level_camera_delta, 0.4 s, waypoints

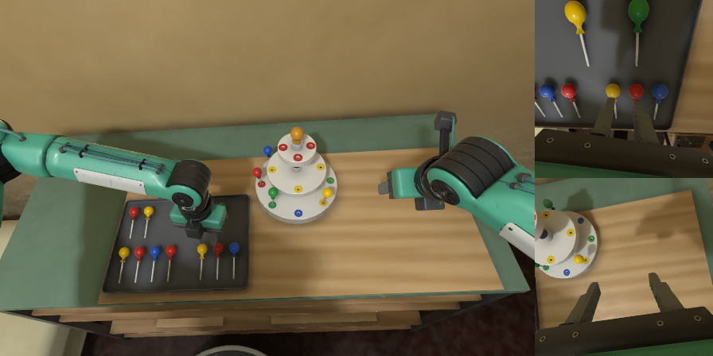R 232 520 309, -1 90 44, 100 0 2, 70. L -193 681 280, -6 99 -14, 98 4 -18, 26. Base. Camera 763, -6 83 55, 100 7 0

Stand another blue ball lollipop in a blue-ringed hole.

R500500500 L384499470449481502512 B500500500
